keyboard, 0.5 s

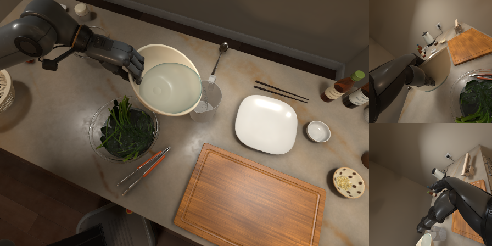R 35 232 -148, 14 2 99, 96 26 -14, 96, tips 17 -13 122, 29 106 124, 6 107 125, -18 107 121. L -161 463 308, 22 97 -8, -97 22 8, 2, tips 16 -43 125, 25 -67 123, 6 -55 125, -14 -62 120. Camera 714, -2 94 35, 100 2 0

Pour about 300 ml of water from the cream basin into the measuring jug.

L> d1 r3 j1 x2
